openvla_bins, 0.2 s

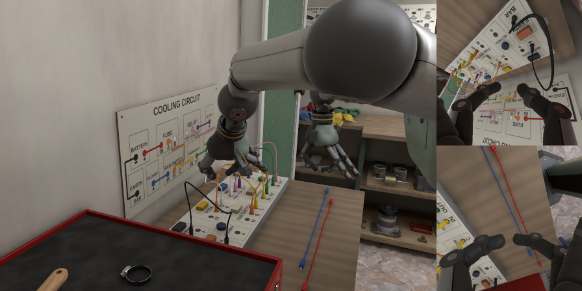R 301 78 1036, 2 97 23, 73 14 -66, 10, tips 0 -15 129, 23 101 131, 0 13 130, -23 100 131. L 7 65 837, -13 64 76, -93 18 -31, 23, tips 0 21 145, 23 -102 129, 0 -20 147, -23 -102 129. Base. Camera 544, 1 -96 -29

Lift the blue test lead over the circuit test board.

129 136 128 128 123 126 19 128 128 128 128 128 128 128 128 128 128 128 128 128 128 128 128 128 128 47 128 128 128 128 128 128 128 128 128 128 128 128 128 128 128
